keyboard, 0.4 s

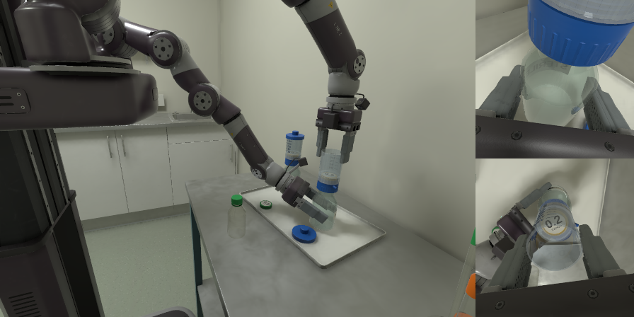R 258 181 564, 0 100 0, 61 0 -79, 58. L 260 354 563, 79 44 -43, -48 0 -88, 70. Base. Camera 406, 0 33 95, 100 -1 0

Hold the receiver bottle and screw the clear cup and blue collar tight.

R> q4 z15 L> x12
